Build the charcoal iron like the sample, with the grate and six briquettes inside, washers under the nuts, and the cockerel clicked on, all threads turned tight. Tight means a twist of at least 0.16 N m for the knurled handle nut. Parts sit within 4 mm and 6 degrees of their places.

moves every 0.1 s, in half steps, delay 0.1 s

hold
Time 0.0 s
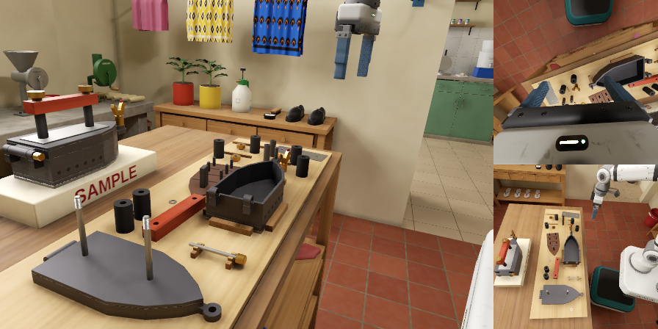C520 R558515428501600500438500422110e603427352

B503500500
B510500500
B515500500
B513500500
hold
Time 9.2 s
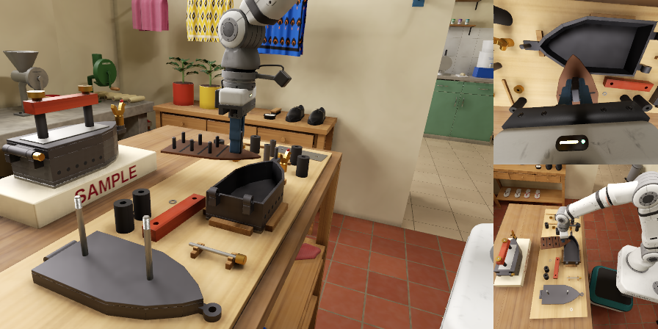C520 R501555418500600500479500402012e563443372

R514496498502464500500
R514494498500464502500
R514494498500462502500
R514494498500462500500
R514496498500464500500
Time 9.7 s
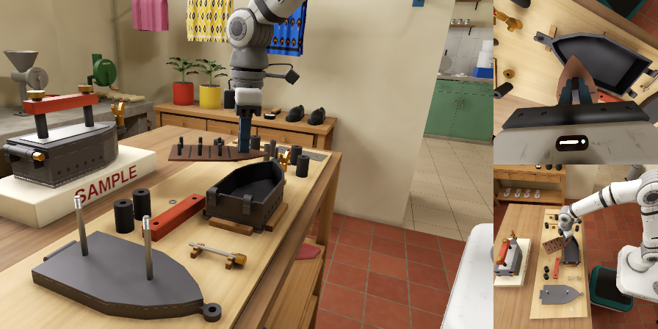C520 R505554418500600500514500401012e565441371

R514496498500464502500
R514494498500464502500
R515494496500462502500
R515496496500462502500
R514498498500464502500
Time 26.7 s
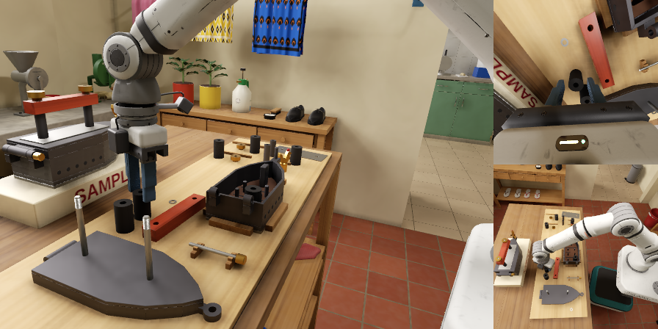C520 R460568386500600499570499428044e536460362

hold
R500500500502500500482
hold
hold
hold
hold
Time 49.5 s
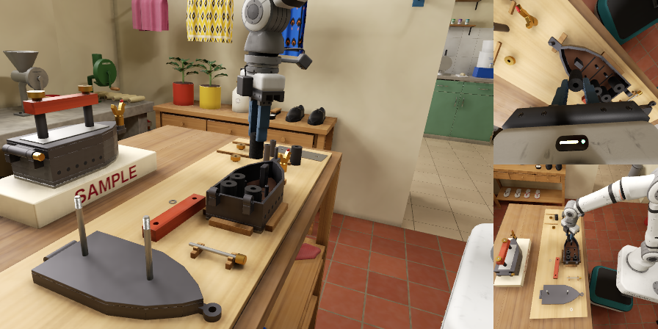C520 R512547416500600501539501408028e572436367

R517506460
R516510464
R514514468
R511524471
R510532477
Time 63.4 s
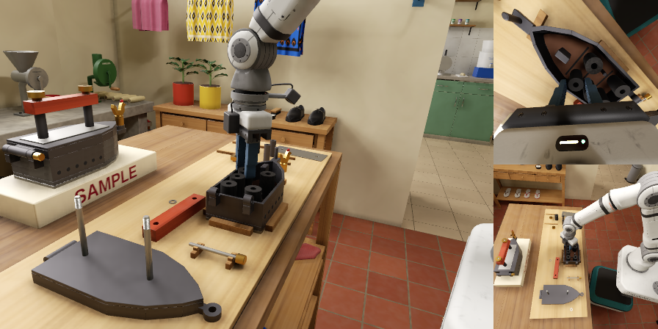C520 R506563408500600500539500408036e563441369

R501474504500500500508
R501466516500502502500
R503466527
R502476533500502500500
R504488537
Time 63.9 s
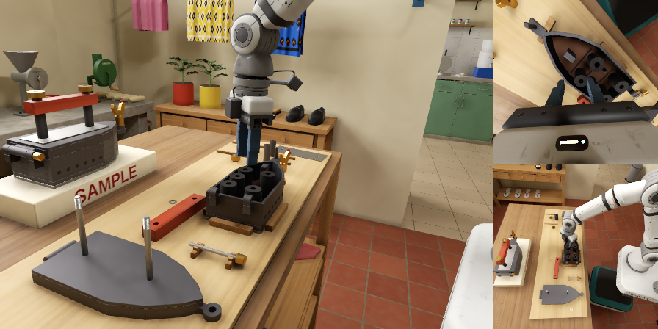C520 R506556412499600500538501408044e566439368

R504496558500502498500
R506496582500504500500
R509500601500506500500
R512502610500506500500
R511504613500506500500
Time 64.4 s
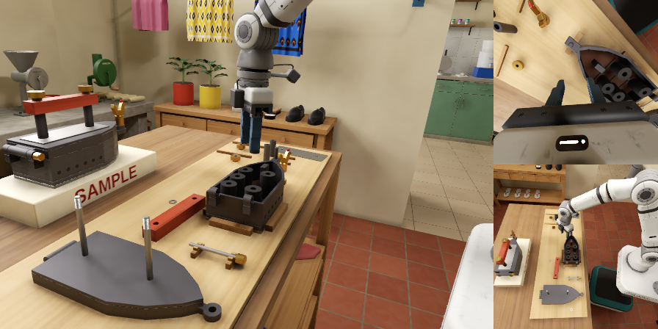C520 R508556431500600500535500406044e565443377

R511504613500506500500
R509504613500506498500
R509504613502506498500
R509504613502506500500
R511504613502506500500
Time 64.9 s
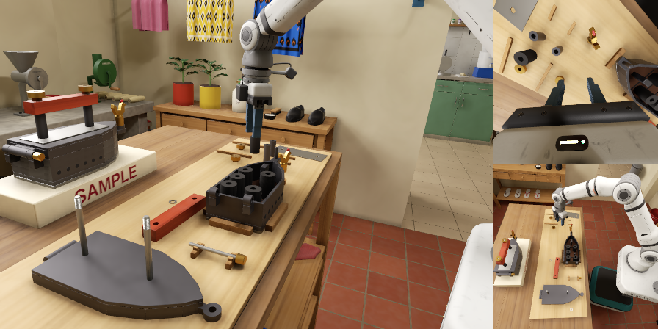C520 R511557461500600500530499405044e563455394

R510504607500506500500
R508504597500504500500
R507508578502504500500
R506512560
R502514535502502500500
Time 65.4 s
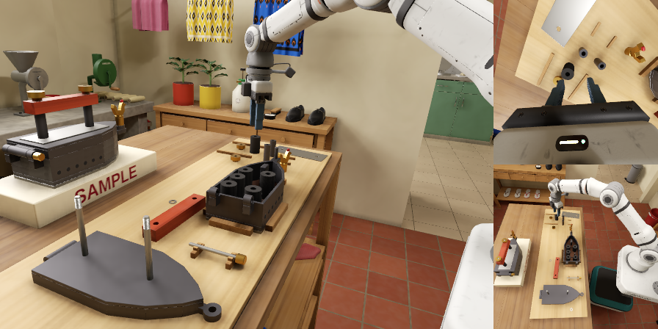C520 R513558486500600499526499403044e562473410

R501514516
R501508504
R500502502500500500500
R500500500
hold
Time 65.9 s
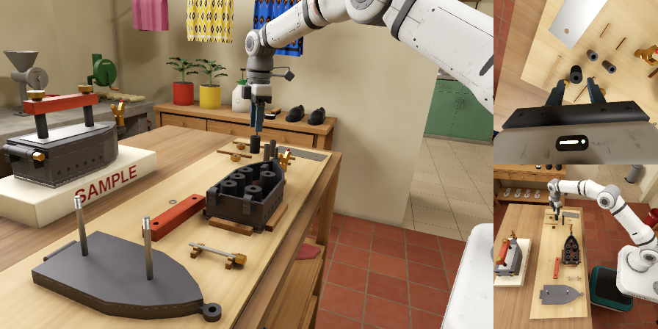C520 R513561489500600500525500403044e561478413

hold
hold
R500500500
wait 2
R500510500
R500522500
R502530500
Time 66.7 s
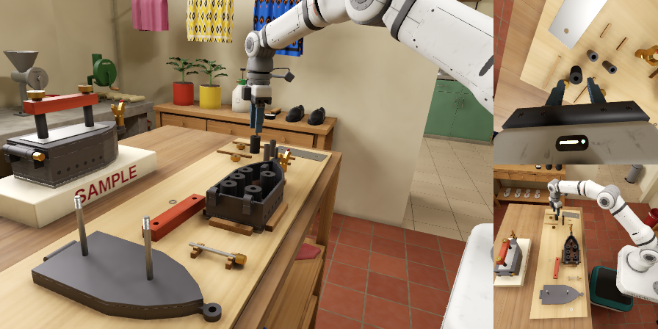C520 R513562489500600500525500403044e561479413

R502528500
R500522498
R500516498
R500508500
hold
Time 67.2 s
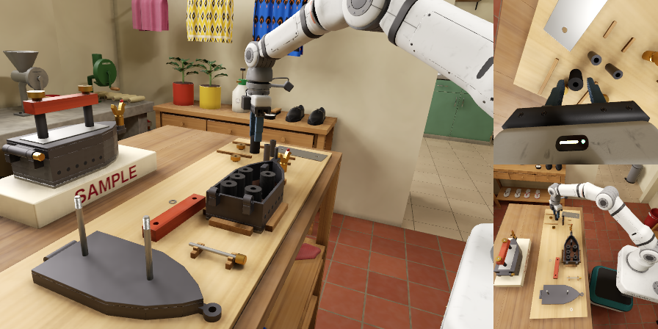C520 R513568489500600500525500403044e561481414

R500500500
R500500500500500500483
hold
hold
hold
hold
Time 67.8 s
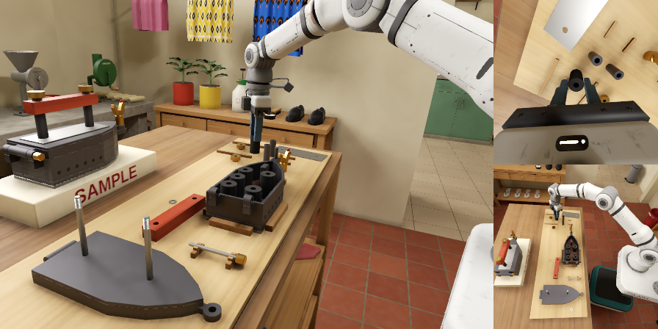C520 R513568489500600500525500403029e561481414

R500500498500500500496
hold
hold
R500486500500500500505
R500470498
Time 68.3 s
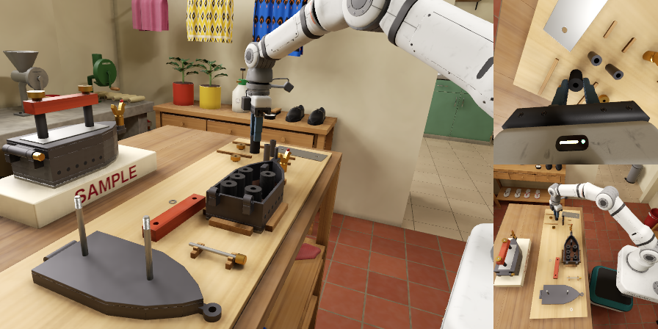C520 R513568489500600500525500403028e561481414

R501450492
R501438484
R500444476500498500500
R499462469
R500478464500496500500
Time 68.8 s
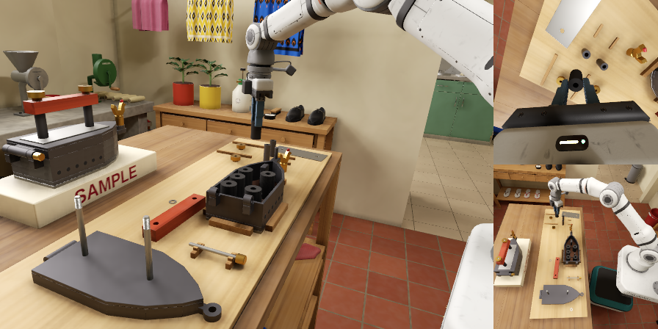C520 R513556485500600500526500403028e562473410

R501482458498496500500
R501482435498494500500
R501482413500492500500
R502484395500492500500
R501486387500492500500
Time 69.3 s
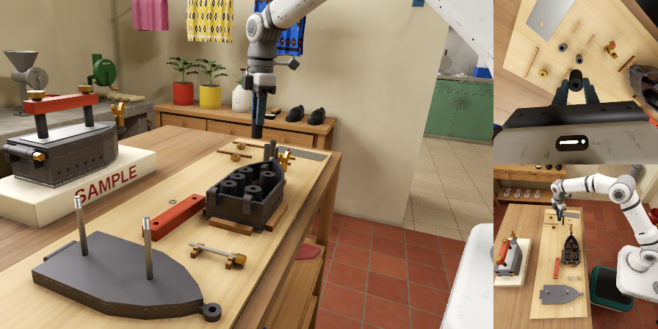C520 R513551469500600500531500405028e564460400

R501490387500490500500
R500490384500490500500
R500490384498490500500
R501490387498490500500
R501490387500490500500
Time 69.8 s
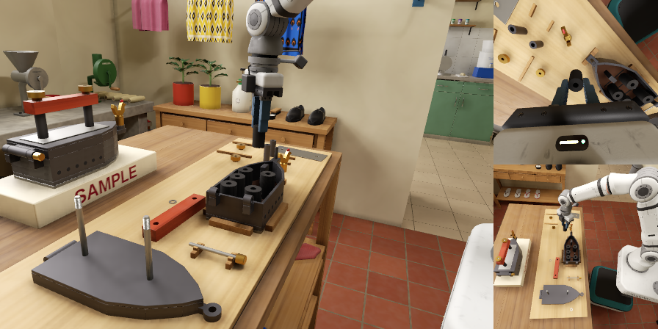C520 R513549439500600501539501408028e569444381

R501490387500490502500
R500490384500490502500
R501492389498492500500
R500492396498492500500
R500496407498492500500
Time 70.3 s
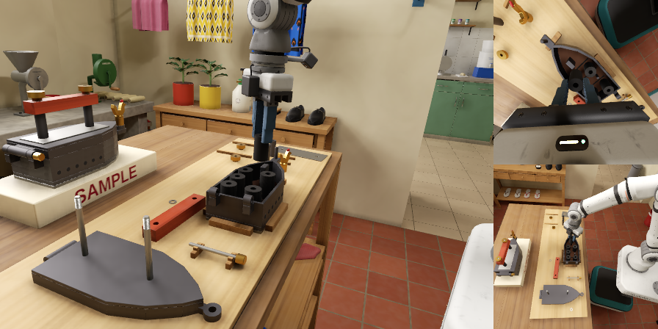C520 R514546409499600501546501411028e575434364

R500508427500494500500
R501522447500494500500
R499534471
R498538486
R499532496
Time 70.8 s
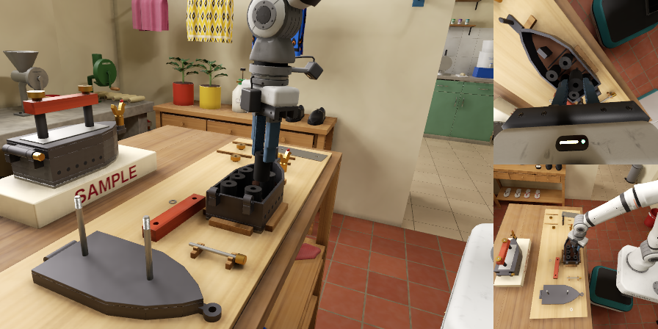C520 R513551394499600501551501414028e576432357

R502524498
hold
R500502500
hold
hold
hold
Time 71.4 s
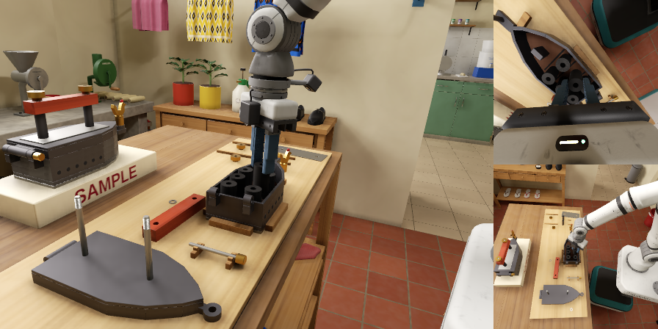C520 R513555394499600501551501414028e574433358

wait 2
R500506500
R500514500
R500520500
R500520500
R502522500
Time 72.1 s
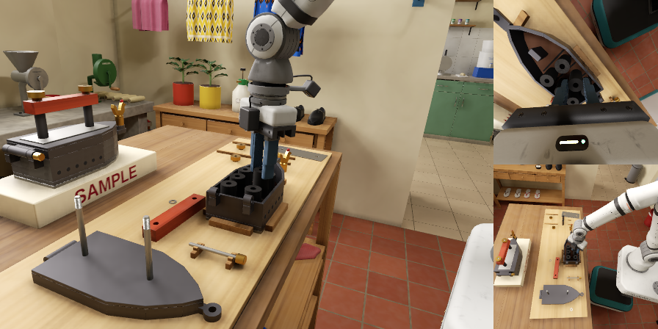C520 R513558394499600501551501414028e572434359

R502524500
R500520500
R500514500
hold
hold
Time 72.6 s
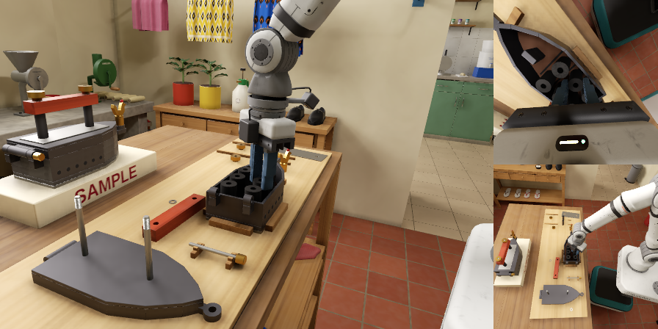C520 R514563394499600501551501414028e569436361

hold
R500500500
hold
hold
R500500500500500500510
R500500500500500500508
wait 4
R500488498
R498476498500504500496
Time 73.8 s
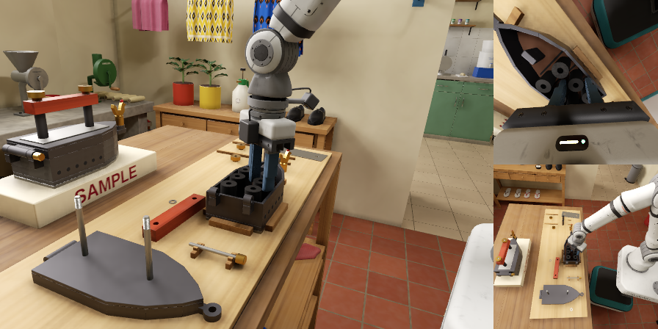C520 R513563394499600501551501414036e569436361

R495470491500510502500
R491474484500520500500
R486482477500528500500
R482488475500534500500
R480492472498536500500
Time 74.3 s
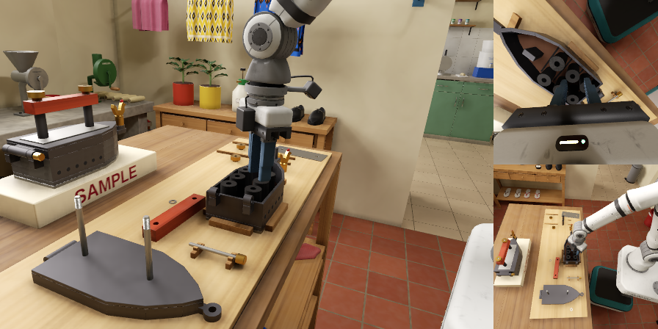C520 R512557391499600501539502408032e572434358

R481494470498538500497
R481494470500538500500
R481494470500538500500
R481494470500538500500
R481494470498538500500
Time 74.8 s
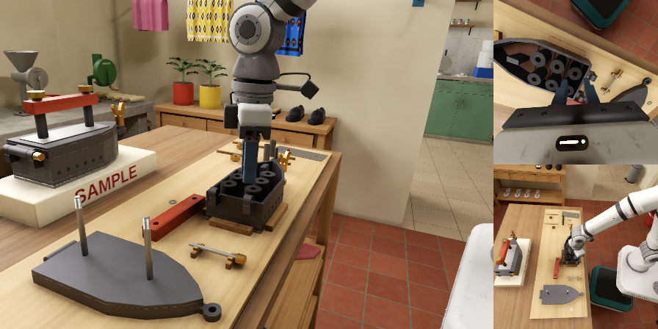C520 R507556383500600501506501400029e570434355

R481492470498538502500
R481492470500538502500
R481494470500538500500
R481494470500538500500
R480494472498538500500
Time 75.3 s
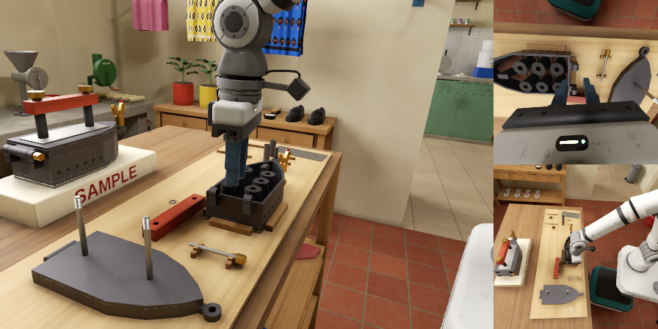C520 R501554375500600501471501404029e569434352

R481492470498536500500
R481494470500536500500
R483494471500538500500
R483494471500538502500
R481494470500538502500
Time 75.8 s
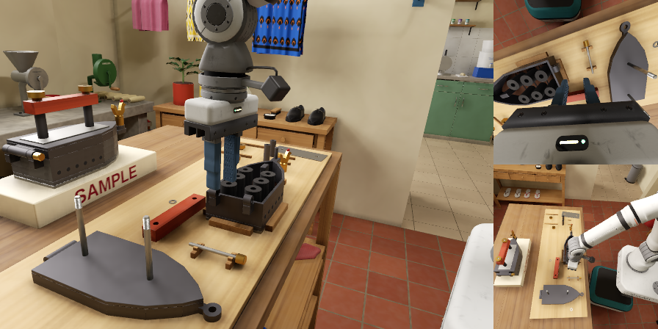C520 R496552368500600501440501420029e566435349

R481494470498538500500
R481494470498538500500
R480494472500538500500
R481494470500538500500
R481494470500538500500
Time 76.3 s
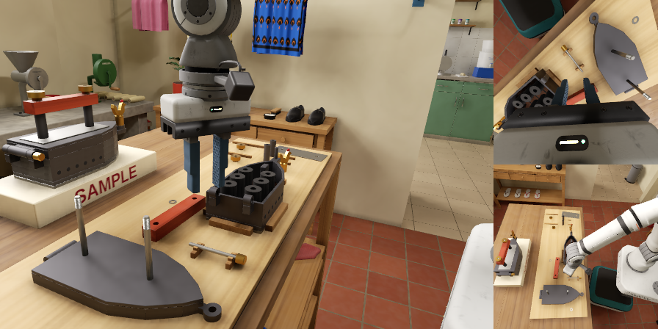C520 R491551360500600501416501445029e564435346

R479492470500536502500
R481492470500536502500
R481494470498538500500
R481494470498538500500
R481494470500538500500
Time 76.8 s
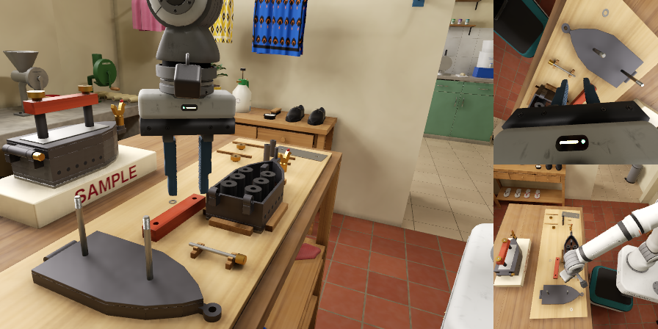C520 R486549352500600501403501477029e562437343

R481492470500538502500
R483494471500538500500
R481494470500538500500
R481494470500536500500
R482494473498534502500
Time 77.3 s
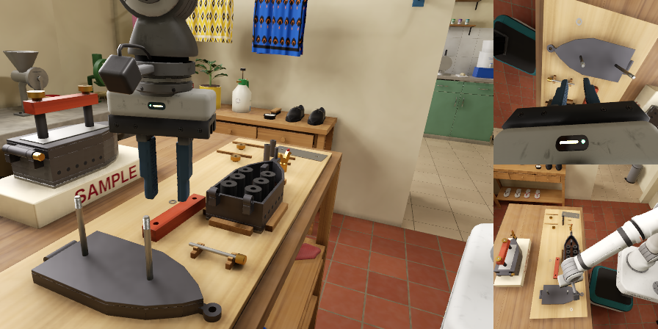C520 R481548345501600501401500512029e559438340

R484494477498532502500
R487500482500526500500
R491506484500518500500
R493510491500512500500
R499512496
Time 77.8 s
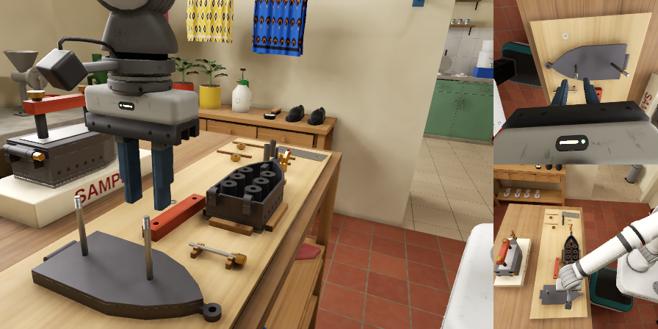C520 R477547339500600501407500537029e556439338

R500510500
hold
R500500500
hold
hold
hold
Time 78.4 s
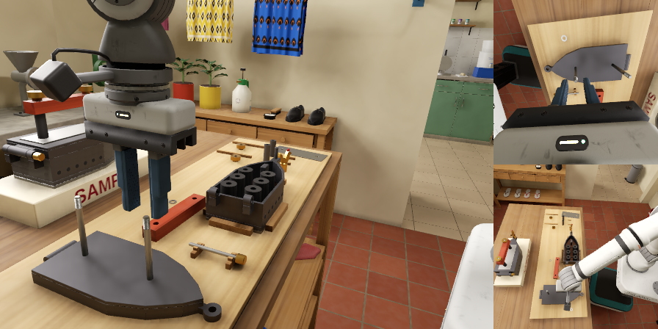C520 R477549338500600501408500539029e555440338

hold
R500508500
R500520500
R500536500
R500546500
R500550500
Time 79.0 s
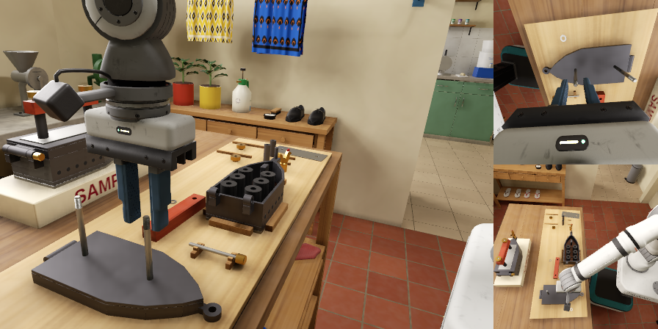C520 R477555338501600501408500539029e553441338

R500548500
R500540500
R500530500
R500520500
R500514500
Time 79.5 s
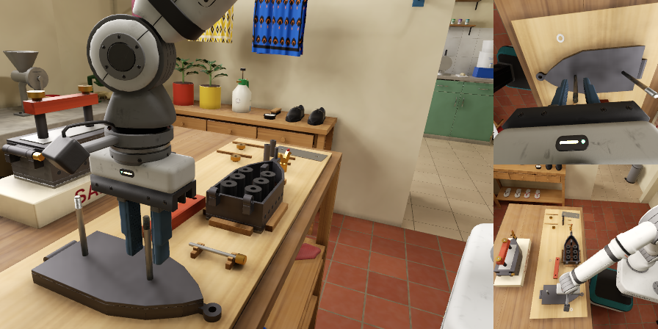C520 R477565338501600501408500539029e548445338

R500506500
hold
hold
R500500500500500500471
hold
hold
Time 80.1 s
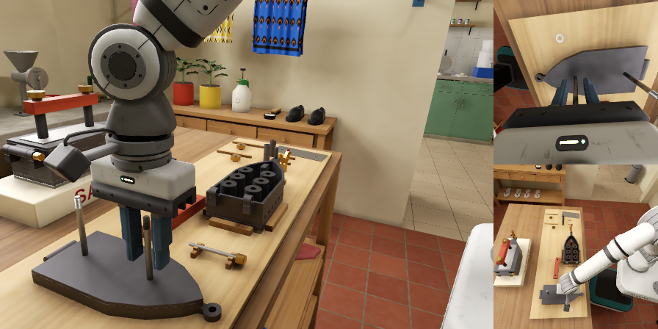C520 R477567338500600501408500539029e547446338

hold
hold
hold
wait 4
R500486502
R503472507500498500500
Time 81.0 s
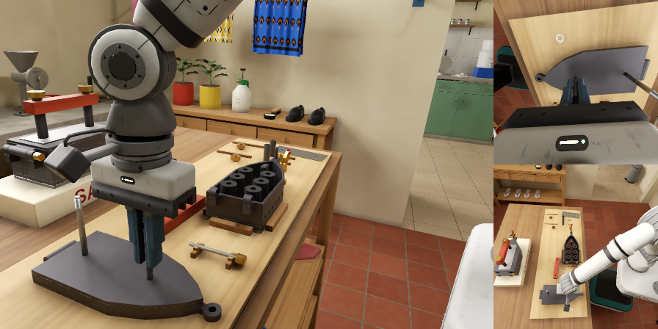C520 R477567338501600500408500539008e547446338

R510448522500488502500
R520432538501476504500
R526424551501470504500
R527432555502468502500
R524446549502472502500
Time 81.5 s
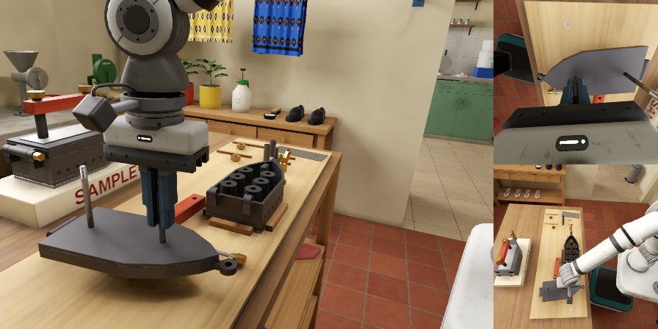C520 R480555345502600500403502525008e555440341

R520458538502478502500
R514468527501484504500
R510476522501488504500
R512480524500486502500
R514480527500484502500
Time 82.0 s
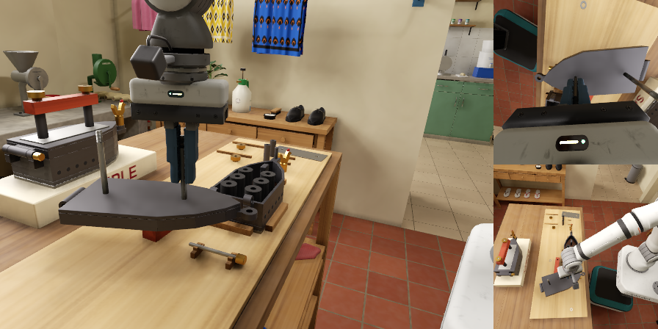C520 R485545355501600500400501505008e563436344

R512482524501486504500
R513488520501488506500
R514492525501486504500
R518492536502480502500
R524490549499472504500
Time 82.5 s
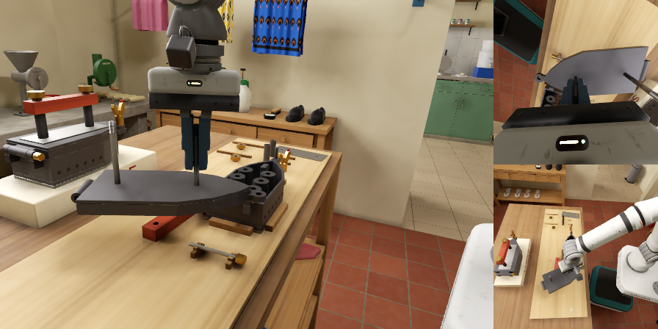C520 R489543361501600500400501492008e566435346

R529490558499466504500
R532492562501464504500
R532492564502464502500
R534492563500464502500
R534490565500462502500
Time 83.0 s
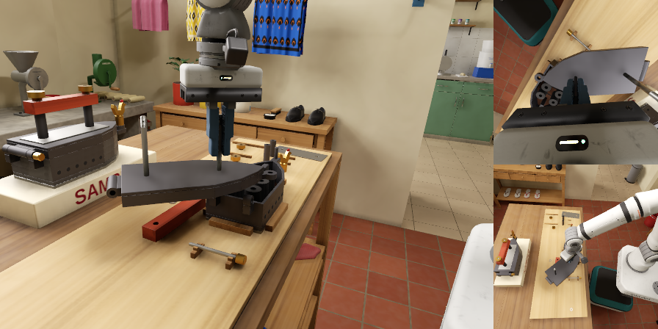C520 R496543376500600501407500462008e571433351

R534490563499462504500
R532490562501462504500
R532492562502464502500
R532492562500464502500
R532492562498462502500
